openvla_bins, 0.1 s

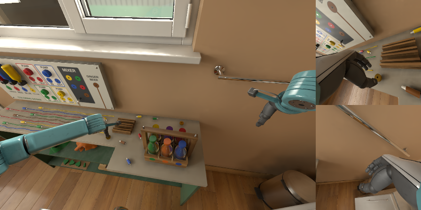R 392 55 451, 0 72 69, 74 -47 49, 40, tips 15 20 124, 21 74 126, 4 74 125. L -293 151 678, 0 72 69, 54 58 -61, 40, tips 15 -19 125, 21 -75 126, 4 -75 125. Base. Camera 641, 0 -72 -69

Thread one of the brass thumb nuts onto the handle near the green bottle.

128 128 128 128 128 128 106 128 128 128 128 128 128 128 128 128 128 128 128 128 128 128 107 128 128 128 128 128 128 128 128 128 128 128 128
